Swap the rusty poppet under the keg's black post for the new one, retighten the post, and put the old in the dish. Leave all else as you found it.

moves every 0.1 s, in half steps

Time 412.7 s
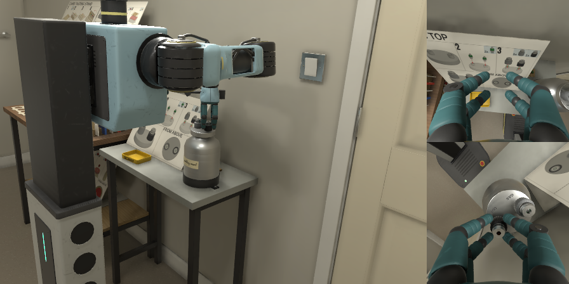C518 R501588568500600499503501600015t518484631i519516631m481516631r481484631e532523498 L457567619536585540575500434026t519521631i519479631m481479631r481521631e362522586

R500498498502648500500e498494502 Le502502502
R500498496502648500500
R500500496502648500500
R500502496500648500500e498494500
R498504496500648500500
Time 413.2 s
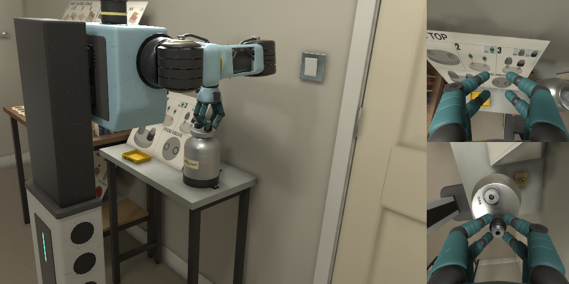C518 R501589568500600500587500549015t518484631i519516631m481516631r481484631e532523498 L457567619536585540575500434026t519521631i519479631m481479631r481521631e362523586

R498504498500648498500
R500504498500648498500
R500504498500646498500t500505500i500495500m500495500r500506500e496496502
R500504496502632500500
R500502496502612500500t500505500i500495500m500495500r500506500
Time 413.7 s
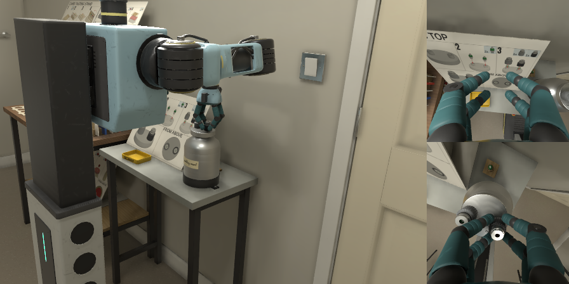C518 R501590568500600499588500452009t518488631i519513631m481513631r481488631e531522499 L457567619536585540575500434026t519521631i519479631m481479631r481521631e362523586

R500502496500576500500t500499500i500495500m500495500r500506500
Ri500495500m500495500r500506500
R500500496i500495500m500494500
Rt500501499m500498499r500502499
Rt500507498i500492496m500492496r500509496
